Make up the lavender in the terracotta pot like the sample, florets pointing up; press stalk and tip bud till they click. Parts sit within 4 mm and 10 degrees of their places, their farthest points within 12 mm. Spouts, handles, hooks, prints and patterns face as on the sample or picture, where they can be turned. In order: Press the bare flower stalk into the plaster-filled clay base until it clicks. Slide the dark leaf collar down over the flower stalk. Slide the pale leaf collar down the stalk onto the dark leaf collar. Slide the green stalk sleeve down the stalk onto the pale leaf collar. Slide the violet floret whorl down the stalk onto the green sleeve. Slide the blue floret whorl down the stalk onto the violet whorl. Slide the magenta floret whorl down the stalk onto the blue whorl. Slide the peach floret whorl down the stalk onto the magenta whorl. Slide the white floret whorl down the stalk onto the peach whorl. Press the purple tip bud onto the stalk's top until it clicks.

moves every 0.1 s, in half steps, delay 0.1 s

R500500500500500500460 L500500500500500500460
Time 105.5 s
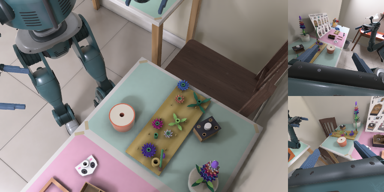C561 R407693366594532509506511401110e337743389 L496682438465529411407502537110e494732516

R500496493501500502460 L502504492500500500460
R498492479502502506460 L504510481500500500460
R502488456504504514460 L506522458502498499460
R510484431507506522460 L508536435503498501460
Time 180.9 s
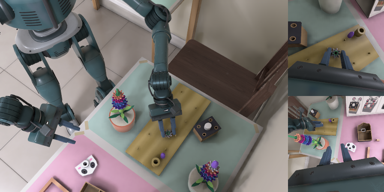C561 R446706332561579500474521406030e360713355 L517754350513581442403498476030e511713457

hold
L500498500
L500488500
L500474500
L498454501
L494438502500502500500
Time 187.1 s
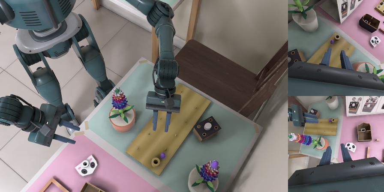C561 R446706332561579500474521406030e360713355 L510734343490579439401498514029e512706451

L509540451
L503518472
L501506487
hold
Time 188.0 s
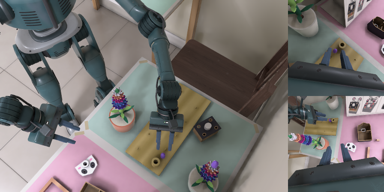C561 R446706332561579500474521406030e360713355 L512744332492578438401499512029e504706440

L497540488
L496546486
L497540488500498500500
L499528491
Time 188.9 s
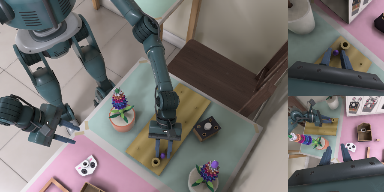C561 R446706332561579500474521406030e360713355 L511755329492578438401499511029e499708437

hold
hold
hold
hold
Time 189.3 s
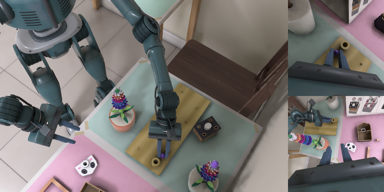C561 R446706332561579500474521406030e360713355 L511755329492578438401499511016e499708437

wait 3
L502498499
L502486499
L499472498
L497452502
L494436509
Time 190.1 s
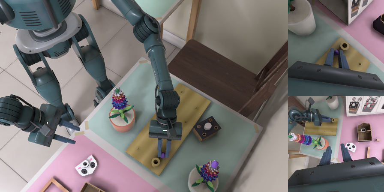C561 R446706332561579500474521406030e360713355 L511751329492578438401499511016e501706437

L485422522
L475414535
L469410547e536494541
L465410552
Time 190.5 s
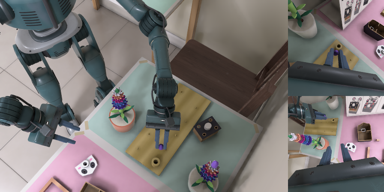C561 R446706332562579501474521406030e360713355 L508737333493578438401499511016e506704442

L460412552
L460410552
L460412552
L459412553
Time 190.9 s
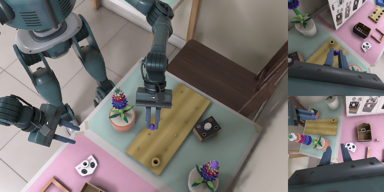C561 R446706332561579501474521406030e360713355 L500716346493578438401499511016e514700450

L451416553
L446420552
L436430549
L431440545
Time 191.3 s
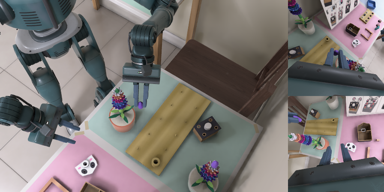C561 R446706332561579500474521406030e360713355 L490699357493578438401499511016e517694452

L433458537
L442476528
L459490517
L474496508
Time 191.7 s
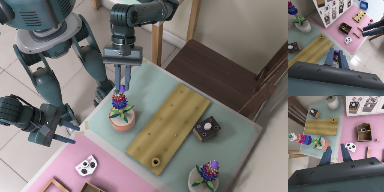C561 R446706332561579500474521406030e360713355 L477691365493578438401499511016e516691449

L488498503
hold
L500500500
hold
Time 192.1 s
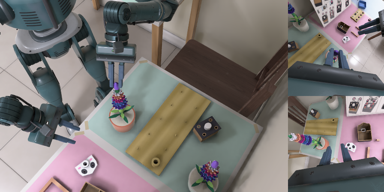C561 R446706332561579500474521406030e360713355 L475691365492578438401499511016e516691448

hold
L500504500
L498508501
L498514501
L500518500
L500520500
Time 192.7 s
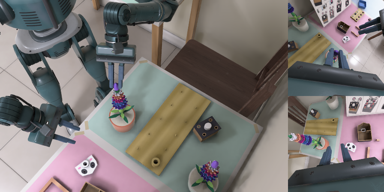C561 R446706332561579500474521406030e360713355 L474692365492578438401499511016e516692449

L500520500
L500518500
L502518499
L501524497
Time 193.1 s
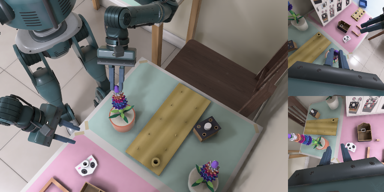C561 R446706332561579500474521406030e360713355 L474695365492578438401499511016e516694450

L501528497
hold
hold
L501520497
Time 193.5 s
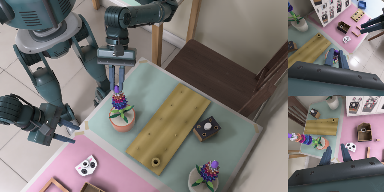C561 R445706333562579500474521406030e360713355 L474696365492577436401499511016e516695451

L502512499
L500506500
L500498500
L500494500
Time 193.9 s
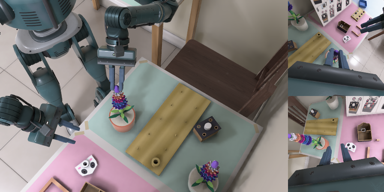C561 R446706332561579500474521406030e360713355 L474696365492578438401499511016e516694450

L500490500
hold
hold
hold
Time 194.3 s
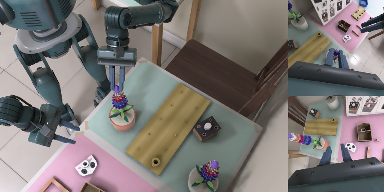C561 R446706332561579501474521406030e360713355 L475695365492579439401499511016e516694450

hold
hold
hold
hold
L498498501
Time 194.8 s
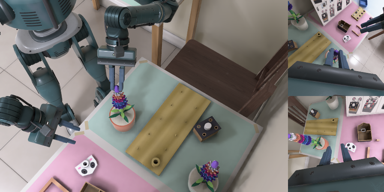C561 R446706332561579500474521406030e360713355 L475695365492579439401499511016e516693450

L498500501500500500511
L499500503
hold
hold
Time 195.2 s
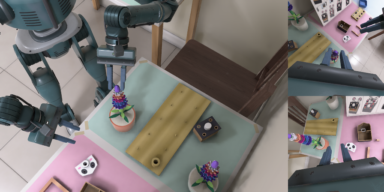C561 R446706332562579500474521406030e360713355 L474695365492579439401499511027e516693450

L500502500
L501488504
L502470513
L509448528
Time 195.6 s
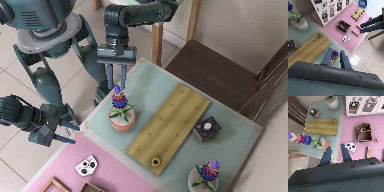C561 R446706332561579500474521406030e360713355 L475692367492579439401499511027e516692450

L520434542
L546454559503500501500
L572482570504500499533
L583500572e529512581
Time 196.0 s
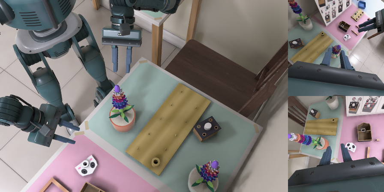C561 R445706332562579500474521406030e360713355 L484683378493579440401499511029e521688458

L574502566503500501500
L555502550
L534500530502500499500
L516500513
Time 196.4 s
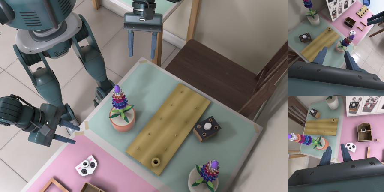C561 R446706332561579500474521406030e360713355 L496683389492580441401499511060e525689471

L507500503502500499500
hold
hold
hold
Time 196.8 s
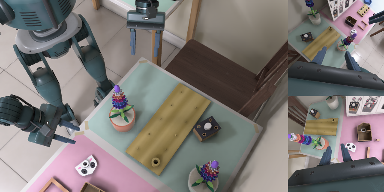C561 R446706332561579500474521406030e360713355 L497683389493580441401499511060e525689472

hold
hold
hold
hold
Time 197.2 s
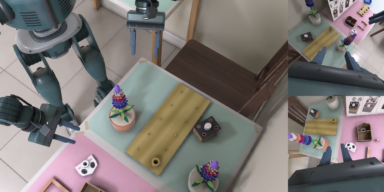C561 R446706332561579500474521406030e360713355 L497683389493581441401499511060e525689472

hold
hold
hold
hold
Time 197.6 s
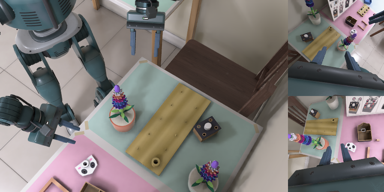C561 R446706332561579500474521406030e360713355 L496683389493581441401499511060e525689472

done
